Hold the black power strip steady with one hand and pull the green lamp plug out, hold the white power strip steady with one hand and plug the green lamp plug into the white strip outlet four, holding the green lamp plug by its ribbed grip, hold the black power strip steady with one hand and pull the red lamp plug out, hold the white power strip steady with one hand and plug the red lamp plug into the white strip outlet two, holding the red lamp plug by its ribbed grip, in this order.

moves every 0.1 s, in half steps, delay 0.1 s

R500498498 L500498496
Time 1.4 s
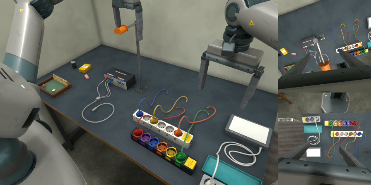C539 R559599360500600500431500572128e578546278 L484579452500600500570500428128e406529422

R498502496500502500500 L497498494
R493506495500504502500 L493498489
R483526488496512504500 L477496472
R466550479495522507467 L457492448
R449580467491536511500 L434488420e423490491
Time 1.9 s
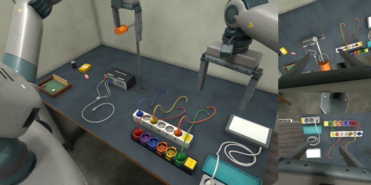C539 R556604358498600498436500577095e579547278 L481579448500600500570500428128e402529422

R430606456489548515500 L414488395e400490485
R419626449488558521500 L409492378500504500500e396492483
R415636446488562523500 L414502369500510500500e402500485
R415636448490562525500 L444524369502522498500e429506492
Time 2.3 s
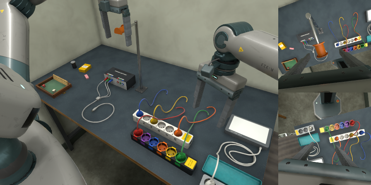C539 R546620352489599495457500590095e582554275 L469578433501600501568500427128e386527420

R419630451492558523500 L480552373504536496460e464512501
R430608458496548520500 L519578378503552494460e499514510
R447582469497536516500 L545596381503562492460e528516518
R464552479499522510500 L562608384503570490480e550518524
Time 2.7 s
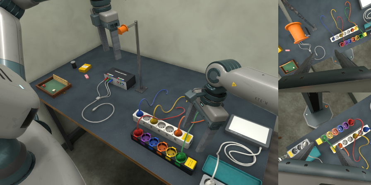C539 R535638346477597496483500599095e586563272 L469588414504600503551501414088e382529420

R479528488 L570614383503572488500e567520526
L572616383501574488500e579522527
L574616383501574486500e591526528
L574616383499576486500e599530527
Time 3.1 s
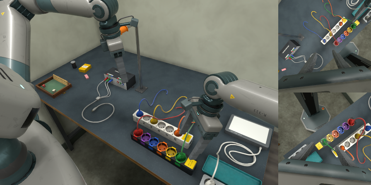C539 R532641344475597497488500599095e587565271 L481607396511599502511501401068e393531424

L574616383497576486500e609536526
L574616385497576486500e619544525
L574616385495574484500e626552521
L572616389495572484500e630560518
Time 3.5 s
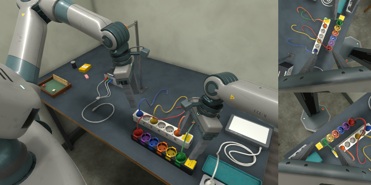C539 R533642344475597497488500599095e587565271 L491623381517599497477501403068e410536427

L569616395493568487500e630568514
L560610408493558489500
L551602425493546491500
L537586446495534492500
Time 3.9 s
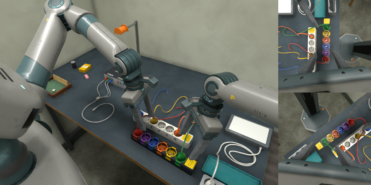C539 R533642344475597497488500599095e587565271 L501640367520597488447500415068e428545429

L527566463497522494500
L514542479498514496500
L507522487
hold
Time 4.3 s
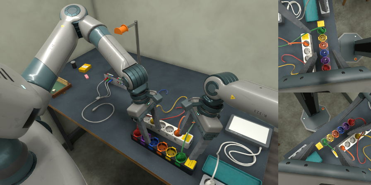C539 R533642344475597497488500599095e587565271 L504648362520597484439500421068e435552429

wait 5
R498498498
hold
hold
R494506499 L500506498
R492518499 L502518498
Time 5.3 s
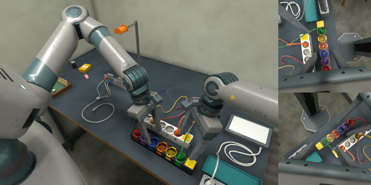C539 R533641344475597497488500599095e587565271 L504649362520597484438500421068e436552429

R486544497 L510544495e528524499
R480562498500500502500 L515566493
R478570498e504532518 L517578490
R480566498e502532520 L517578488502502500500
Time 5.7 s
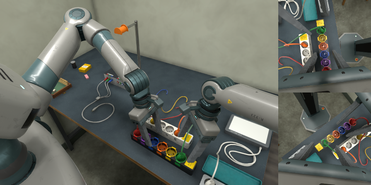C539 R530649344474596497488500599095e588569273 L506657361520597484438500421068e441557429

R482556498 L513564491
R484546497 L507548491
R488532497 L503528494
R492520499 L502514496
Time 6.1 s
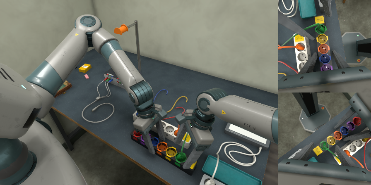C539 R528657344474596497488500599095e588573275 L508665360520597484438500422068e446563429

R496508498
hold
hold
L498498500500500500460
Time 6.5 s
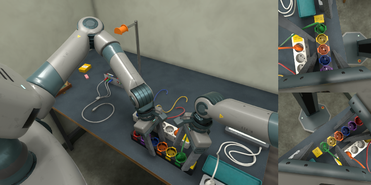C539 R528659344474596497488500599095e588574275 L508667360520597484438500422068e446563429

L498498500500500500460
L498498500500500500460
L498498498500500500490
R498498500500502500460 L498498498500500500490
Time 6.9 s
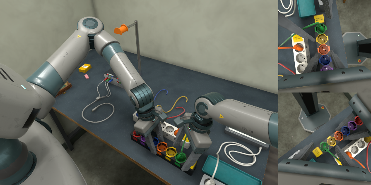C539 R528659344474596497488500599095e588574275 L508667360520597484438500422050e446563429

R498498500500502500460 L498498498500500500490
R498498500500500500460
R498498498500500500460
R498500498500500500460
